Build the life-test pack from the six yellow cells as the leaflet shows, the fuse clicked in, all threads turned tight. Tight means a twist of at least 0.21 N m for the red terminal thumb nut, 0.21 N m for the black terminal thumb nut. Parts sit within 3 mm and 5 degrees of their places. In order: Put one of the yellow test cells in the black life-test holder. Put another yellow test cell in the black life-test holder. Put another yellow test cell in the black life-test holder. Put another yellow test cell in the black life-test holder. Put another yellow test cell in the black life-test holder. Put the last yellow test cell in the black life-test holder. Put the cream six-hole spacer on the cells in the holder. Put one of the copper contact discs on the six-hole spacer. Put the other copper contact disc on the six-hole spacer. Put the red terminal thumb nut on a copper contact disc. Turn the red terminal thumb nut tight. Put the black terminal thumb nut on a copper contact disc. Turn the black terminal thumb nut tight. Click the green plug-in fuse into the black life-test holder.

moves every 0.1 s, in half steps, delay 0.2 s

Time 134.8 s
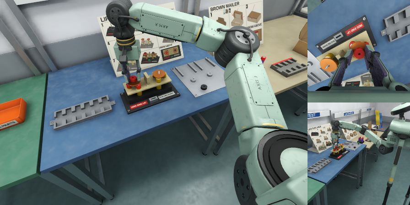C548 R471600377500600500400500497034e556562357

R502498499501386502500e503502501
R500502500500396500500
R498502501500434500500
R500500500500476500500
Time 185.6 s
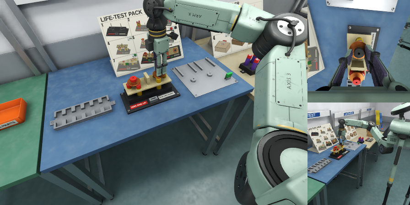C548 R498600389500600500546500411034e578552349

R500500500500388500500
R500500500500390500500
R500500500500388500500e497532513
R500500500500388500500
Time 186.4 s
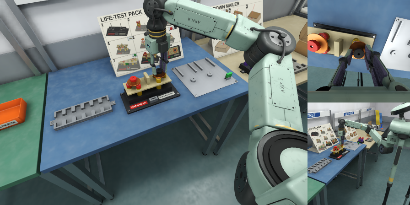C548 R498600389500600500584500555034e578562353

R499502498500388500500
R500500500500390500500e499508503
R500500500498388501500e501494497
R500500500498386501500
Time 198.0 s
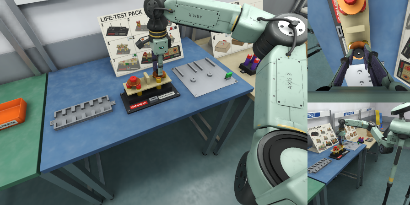C548 R498600389500600500483500599027e578552349

R500500500500612500500e498500501
R500500500500614500500
R500500500499612498500e497506504
R500500500499612498500e497506504
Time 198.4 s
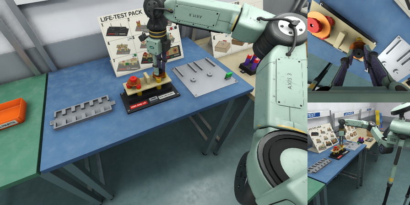C548 R498600389500600500562500578027e578552349

R500500500500612500500e499504503
R500500500502614499500e501504502
R500500500502614499500
R501500502500614500500e498500501
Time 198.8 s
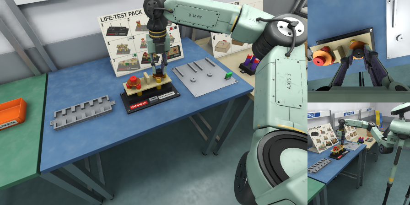C548 R498600389500600500600500507028e578552349

R500500500500616500500
R500500500500616500500e499504503
R500500500500616500500e499504503
R500500500500594500500
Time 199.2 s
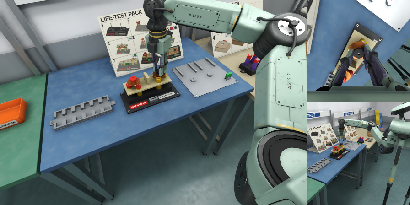C548 R498600389500600500573500431028e578552349

R500500500500556500500
R500500500500526500500
hold
hold
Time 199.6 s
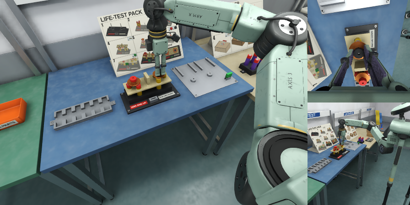C548 R498600389500600500526500403027e578551349

hold
hold
R500500500500502500510
R500500500500502500507
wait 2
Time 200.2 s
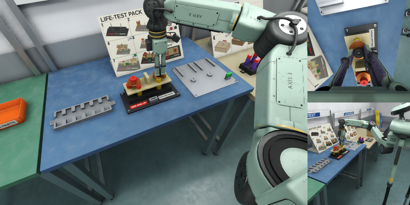C548 R498600389500600500524500403029e578551349

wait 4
R500502500
hold
hold
hold
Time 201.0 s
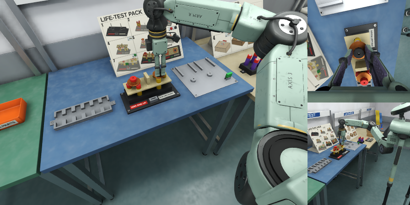C548 R498600389500600500524500403034e578551349

R504482500
R510466502500500500492
R527458505500498500500
R546464508500496500500
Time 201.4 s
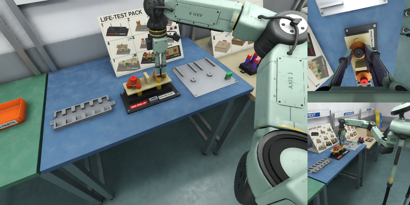C548 R498599389500600500524500403034e578550348

R571476512500494500500
R589486514499494498500
R602494517497494499500
R607498518498494501500e569518473
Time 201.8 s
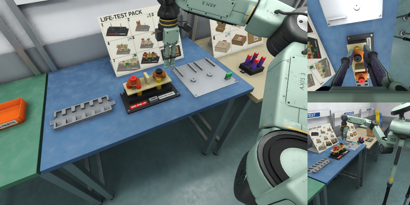C548 R510591391500600501527501404026e584548345

R607504518500494500500
R602508517499492498500
R602516517499492498500
R603526518500494500500
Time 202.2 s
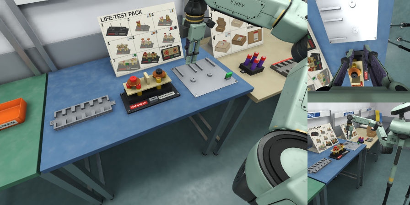C548 R533591395500600500531500405026e599551339

R597536517500494500500
R595544516499494498500
R595546516499494498500
R595546516502494499500
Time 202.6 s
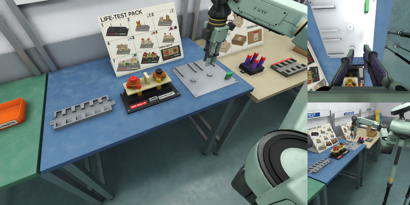C548 R552596398499600500536500407026e610555332

R592544515502494499500
R585542514500494500500
R569534513500496500500
R554526509500496500500e515520490
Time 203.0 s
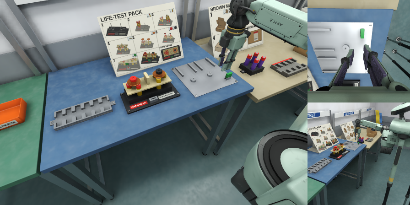C548 R575607402500600500541500409026e619562326

R529512504e509516496
R509504500
R500500500501500497500
hold
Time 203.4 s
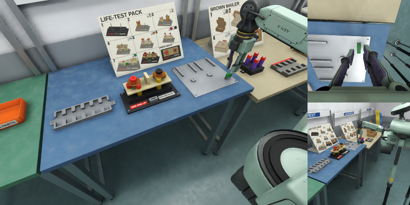C548 R584612403499600500543500410026e623567323

hold
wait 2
R500508500500502500500
R500518500500504500500
R502524499500504500500
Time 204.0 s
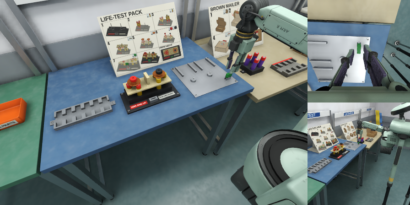C548 R584612403500600500543500410026e623567323

R500526500500504500500
R500522500
R500516500
R500510500
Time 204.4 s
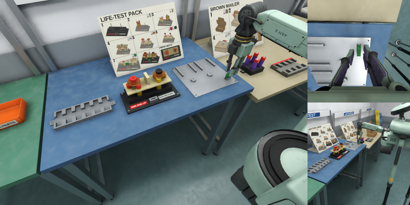C548 R585616403501600500541500409026e624569323

R500504500
hold
R500498500500500500474
hold
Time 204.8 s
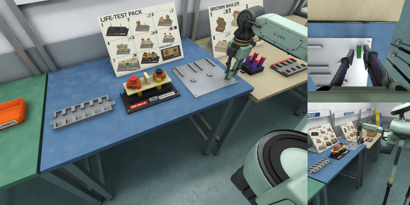C548 R584619403500600500540500408026e624570323

R500500500
hold
hold
hold
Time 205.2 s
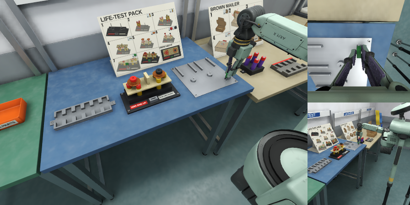C548 R584619403500600500540500408012e624570323

hold
hold
hold
hold
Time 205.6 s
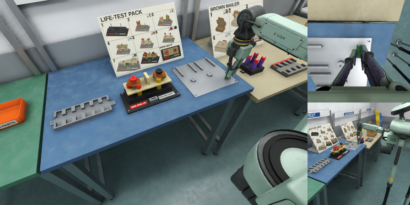C548 R584619403500600500540500408011e624570323

R495488498
R487474495
R470462488
R448460481
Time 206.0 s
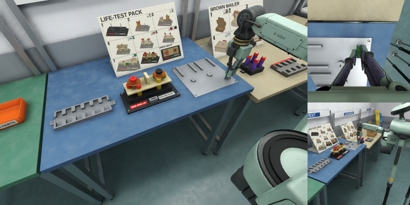C548 R584618403500600500540500408011e624569323

R427460474
R413462467
R404466465
R402470464
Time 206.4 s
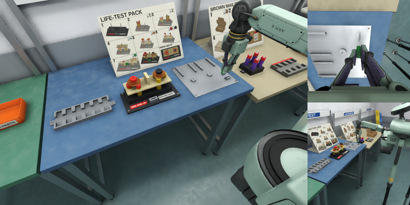C548 R576611400501600500540500408011e621564324

R399478463
R398484461
R398492461e462490532
R396496460
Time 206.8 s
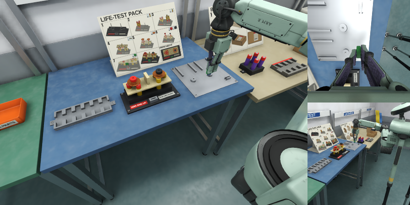C548 R553603391501600500540500408011e615558328

R396502462
R396504462
R398510461
R398514461
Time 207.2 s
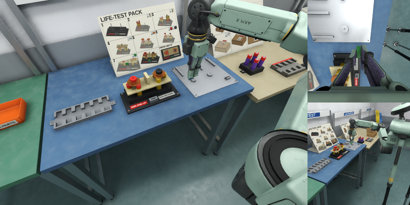C548 R530602383501600500540500408011e606555336

R399518463
R402522464501502502500e433500535
R414524466e440506532
R429526473
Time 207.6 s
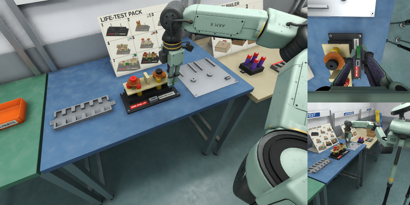C548 R508605375501600500540500408011e592552343

R451524482
R471520490
R487512495
hold
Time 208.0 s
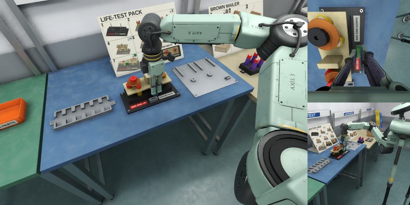C548 R493610369501600500539500408011e580553349

hold
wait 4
R500502500
R499506498
R499508498
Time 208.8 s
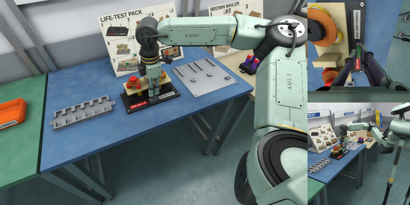C548 R491612368500600500539500408011e579553350

R500510500
R500512500
R500514500
R500514500
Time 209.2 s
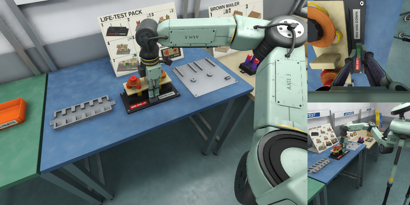C548 R491614368500600500539500408011e579554350

R500516500
R500520500498500501500
R500520500
R501522502
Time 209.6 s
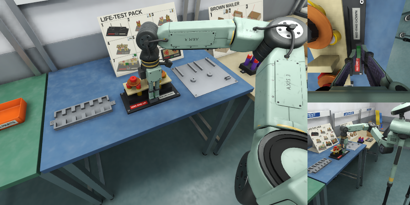C548 R491616368500600500539500408011e579555350

R500524500
hold
hold
R500514500
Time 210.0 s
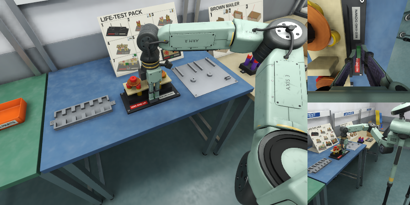C548 R491617368500600500539500408011e579556350

R500510500
R500506500
R500502500
R500500500
R500498500
R500496500
hold
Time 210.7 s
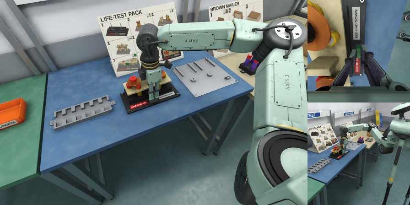C548 R491617368500600499539500408011e579555350

hold
R500498500
R500500500501500502510
R500500500500500500505
R500500500500500500500
hold
R500498500
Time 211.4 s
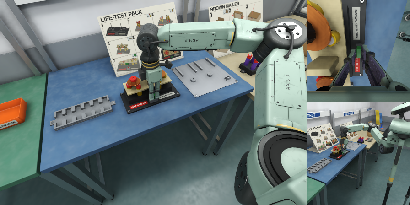C548 R491617368500600500539500408016e580555350

R500488500
R502474499
R504458494
R505446487e504496496
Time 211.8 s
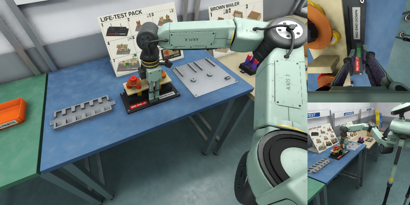C548 R491615368499600500539500408016e580555350

R512438474e510504497
R519436462500500500538e516496492
R524440448
R524448441499500498500
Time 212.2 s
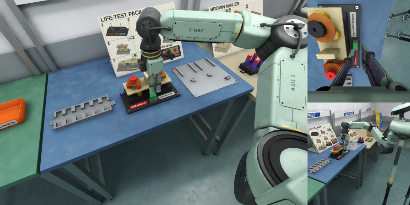C548 R492605365499600500539500408016e581553349

R521462447
R517474458
R512488474
hold
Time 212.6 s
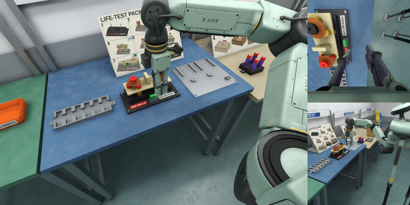C548 R497593353499600500539501408045e586548344

R500500500
hold
hold
hold
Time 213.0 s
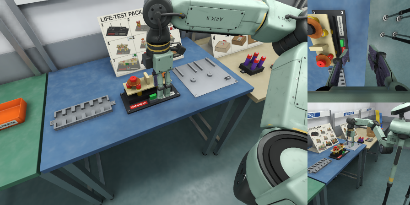C548 R498592350500600500539500408054e587547343

hold
hold
hold
hold
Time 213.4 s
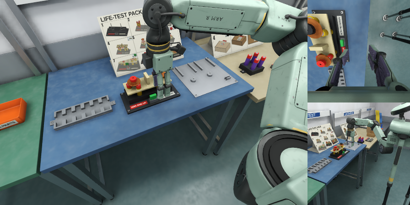C548 R498592351500600500539500408054e587547343

hold
hold
hold
hold
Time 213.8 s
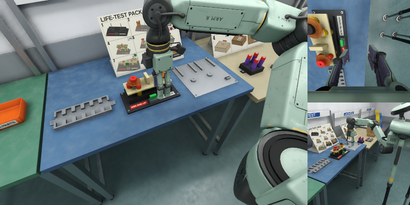C548 R498592351500600500539500408054e587547343

done
